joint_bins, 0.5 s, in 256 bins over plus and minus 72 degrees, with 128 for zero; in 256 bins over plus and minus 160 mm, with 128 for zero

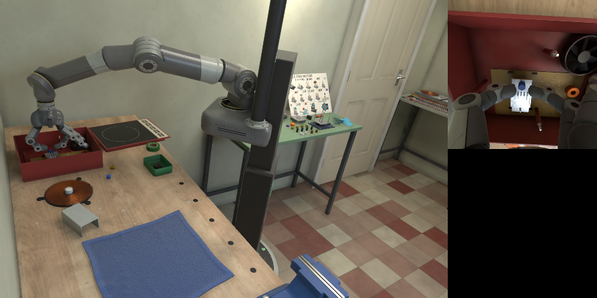R joints -43 71 -35 53 16 76 122, 707 354 930, 1 2 -100, -65 -76 -2, 21, tips 0 -23 158, 30 125 157, 0 21 160, -30 124 158. Torso joints 862. Base. Camera -201 1317 1615, 19 -87 -46, -96 -27 12

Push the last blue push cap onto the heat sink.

121 114 124 141 125 132 126 34 128 128 128 128 128 128 128 128 128 128 128 128 128 128 128 128
